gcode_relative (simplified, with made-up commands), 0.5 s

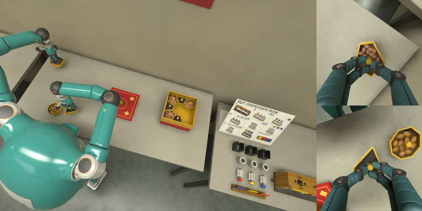R 291 155 74, 0 0 -100, -5 100 0, 2, tips 0 -10 145, 12 14 147, -12 4 144. L 526 474 76, 1 1 -100, 74 68 1, 1, tips 0 10 145, 12 -13 147, -12 -4 144. Base. Camera 56 -439 1208, 44 10 -89, 48 -87 14

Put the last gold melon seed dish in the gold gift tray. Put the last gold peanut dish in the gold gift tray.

T1 G91 G1 X0.0 Y0.0 Z0.0 A0.0 B0.0 C0.0 S0.0
T1 M100 (thumb) 0.0 -2.4 0.3
T1 M100 (middle) 0.0 1.6 -0.2
T2 G91 G1 X0.0 Y0.0 Z0.0 A0.0 B0.0 C0.0 S0.0
T2 M100 (thumb) 0.0 2.9 1.1
T2 M100 (index) 0.0 -2.4 1.0
T2 M100 (middle) 0.0 0.0 0.4
M100 (base) 3.9 -22.8 0.4
